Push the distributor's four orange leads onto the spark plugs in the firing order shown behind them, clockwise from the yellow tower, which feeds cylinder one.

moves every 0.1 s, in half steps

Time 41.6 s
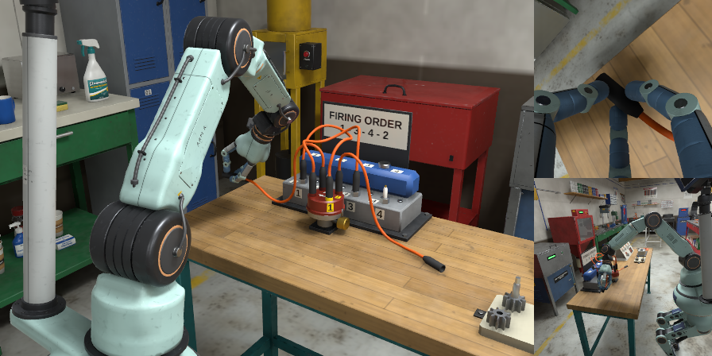C522 R477625576452580534580556481019t500476646i514503648m486503648e479530487

R562400478534480483500
R571406473533478479500
R578410468533478474500
R581416464534476472500
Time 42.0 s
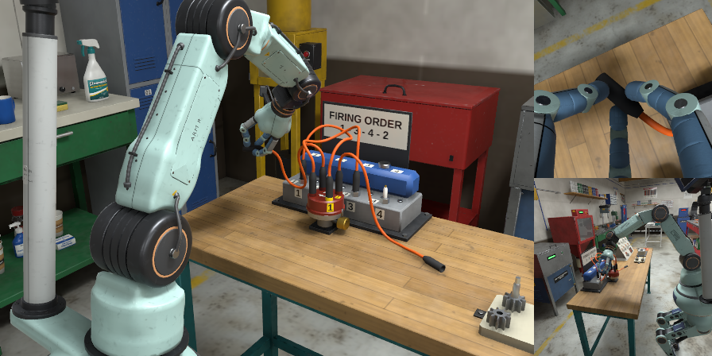C522 R495602570458577549590542512019t500476646i514503648m485503648e478520473

R583424459533474470500
R586430456532474466500
R589438453530474462500
R591444447530472461500
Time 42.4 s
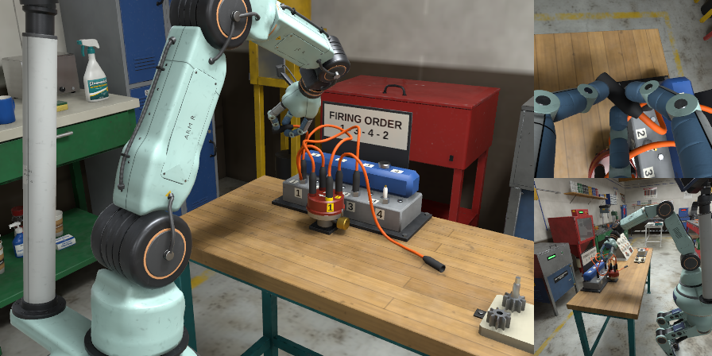C522 R514586560467573560592511537019t500476646i513504648m485503648e478515463

R594450444528470457500
R596458443529466452500
R598468443528464451500
R602476443527462449500
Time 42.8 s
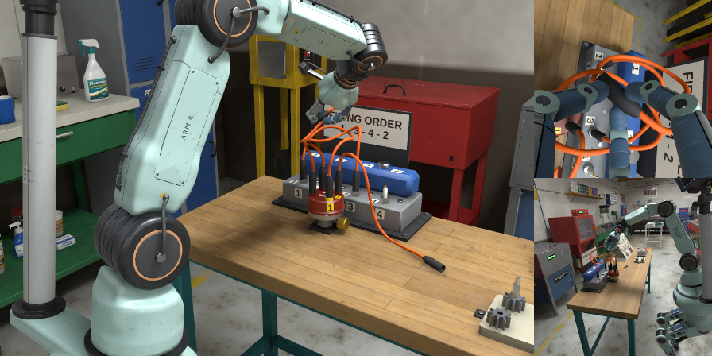C522 R536578548475569568576470558019t500476646i513503647m485504648e481514458

R604484447528458444500
R601494450527456442500
R595506457526456440500
R593520462526454440500
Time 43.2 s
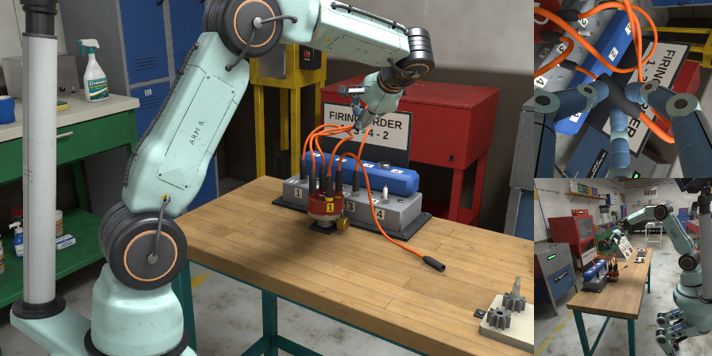C522 R557577537480564574532433567019t500476646i513503647m485504648e491518457

R585542471526452445500
R574564480524452450500
R552588495520460464500
R528602506515468479500
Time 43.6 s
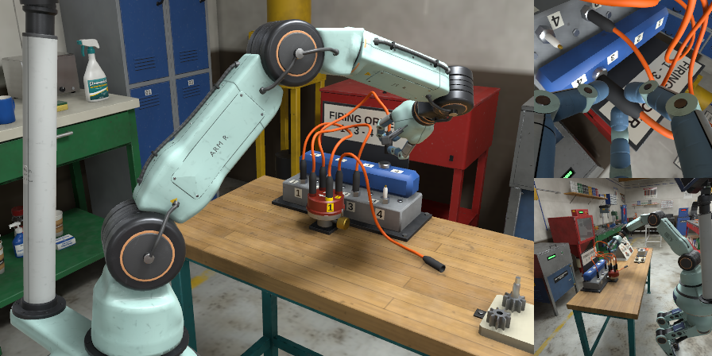C522 R571593534474559577487419558019t500476646i513502647m485505649e507530458

R513594510510478492500
R504574511504486499500
R498552507
R498530505501498502500
